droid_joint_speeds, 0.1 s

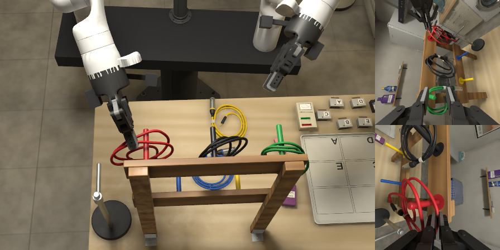R joints 20 29 7 40 -14 59 89, 757 -76 1327, 72 35 -59, 62 5 79, 5. L joints 33 -1 41 87 -51 48 132, 612 227 1339, 77 -48 -42, -50 -5 -87, 32. Camera 1172 37 2215, -45 0 -89, -3 100 2

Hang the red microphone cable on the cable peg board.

[-0.01, 0.00, -0.01, 0.05, 0.00, -0.04, 0.01, 0.63, 0.00, 0.00, 0.00, 0.00, 0.00, 0.00, 0.00, 0.62]
